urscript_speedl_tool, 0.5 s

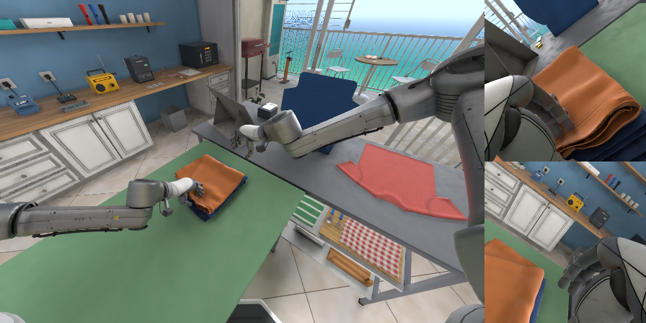R -4 415 504, -19 97 18, -71 -26 66, 50, tips 13 18 134, 25 84 136, 7 84 135, -11 84 131. L -200 583 388, 9 99 12, -60 15 -79, 37, tips 14 -24 134, 25 -77 136, 6 -77 135, -12 -79 131. Base. Camera 637, 0 69 73, 100 0 0

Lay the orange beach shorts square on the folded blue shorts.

speedl(in_tool([0.000, 0.000, 0.000, 0.00, 0.00, 0.00]), a=5) # right
rq_move(133) # right
set_thumb([0.000, 0.000, 0.000]) # right
set_index([0.000, 0.000, 0.000]) # right
set_middle([0.000, 0.000, 0.000]) # right
set_ring([0.000, 0.000, 0.000]) # right
speedl(in_tool([-0.001, 0.013, -0.001, -0.08, 0.00, 0.00]), a=5) # left
rq_move(144) # left
set_thumb([0.000, -0.008, 0.001]) # left
set_index([0.000, 0.006, 0.000]) # left
set_middle([0.000, 0.004, 0.000]) # left
set_ring([0.000, 0.000, 0.000]) # left
set_base([0.000, 0.000, 0.000])
